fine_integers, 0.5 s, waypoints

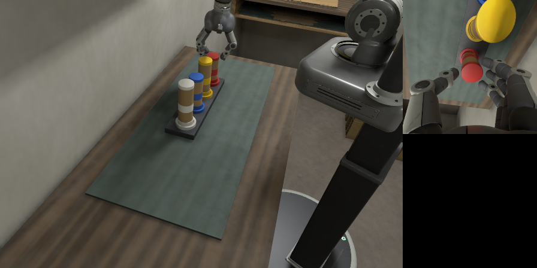R 565 1 167, 5 4 -100, 81 58 7, 62, tips 0 -37 175, 30 33 177, 0 48 179, -30 33 176. Base. Camera -109 875 720, 47 -58 -67, -75 -67 5
56455,94,16711,14169,27685,923,6168,0,-3703,17499,3034,3320,17668,0,4794,17878,-3034,3308,17634,0,0,0

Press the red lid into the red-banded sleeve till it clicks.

55723,94,23027,14168,27679,916,8988,0,-5671,17542,3034,5620,17767,0,5517,17779,-3034,5544,17740,6,1,3
